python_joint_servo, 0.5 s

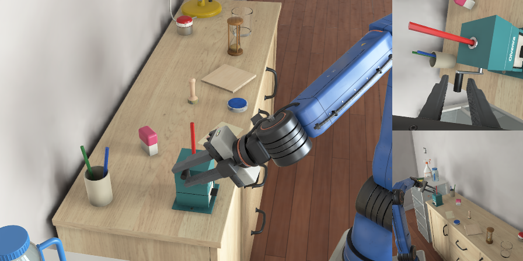R joints -73 -3 108 -58 61 -7, 635 441 136, 81 13 -57, -55 -18 -82, 35. Camera 71 1248 954, 45 -68 -58, -85 -52 -4
arm.servo_j([-1.281, -0.055, 1.882, -1.014, 1.063, -0.127])
arm.gripper.move(0.035)

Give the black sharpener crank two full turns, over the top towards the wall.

arm.servo_j([-1.418, -0.098, 1.829, -0.981, 1.228, -0.137])
arm.gripper.move(0.065)
